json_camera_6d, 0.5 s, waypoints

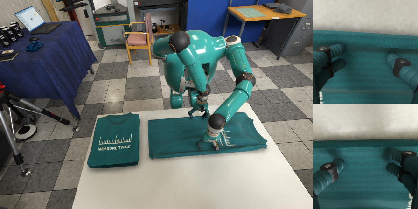R 271 84 1017, 5 70 72, 100 -9 2, 59, tips 0 -39 145, 12 38 147, -12 38 147. L 283 239 865, 6 69 72, -100 8 0, 58, tips 0 38 145, 12 -37 146, -12 -37 147. Base. Camera 829, -6 -70 -71
{"right": {"position": [0.271, 0.084, 1.017], "rotation": [-0.075, -0.713, 0.697, 0.996, -0.089, 0.015], "gripper": 0.059, "thumb": [0.000, -0.039, 0.145], "index": [0.012, 0.038, 0.147], "middle": [-0.012, 0.038, 0.147]}, "left": {"position": [0.283, 0.239, 0.865], "rotation": [0.062, 0.714, -0.697, -0.996, 0.085, -0.002], "gripper": 0.058, "thumb": [0.000, 0.038, 0.145], "index": [0.012, -0.037, 0.146], "middle": [-0.012, -0.037, 0.147]}, "base": [0.000, 0.000, 0.000]}

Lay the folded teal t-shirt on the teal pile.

{"right": {"position": [0.271, 0.090, 1.023], "rotation": [-0.075, -0.713, 0.697, 0.996, -0.090, 0.015], "gripper": 0.060, "thumb": [0.000, -0.039, 0.145], "index": [0.012, 0.038, 0.147], "middle": [-0.012, 0.038, 0.147]}, "left": {"position": [0.282, 0.246, 0.872], "rotation": [0.062, 0.714, -0.697, -0.996, 0.084, -0.002], "gripper": 0.059, "thumb": [0.000, 0.039, 0.145], "index": [0.012, -0.037, 0.146], "middle": [-0.012, -0.038, 0.147]}, "base": [0.000, 0.000, 0.000]}
